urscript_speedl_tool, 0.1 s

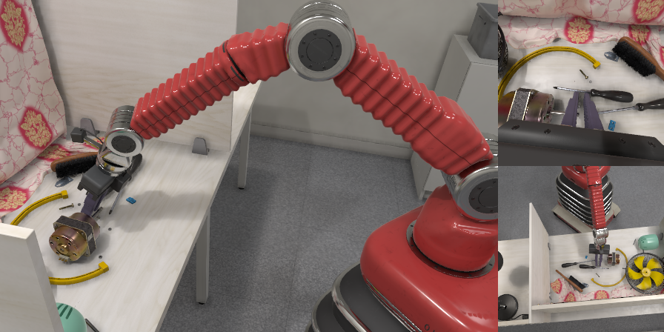R -325 688 776, -43 89 16, 34 0 94, 13. Camera 715, 4 57 82, 100 -7 0

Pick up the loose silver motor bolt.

speedl(in_tool([-0.017, 0.002, 0.035, 0.00, 0.00, 0.00]), a=5)
rq_move(228)
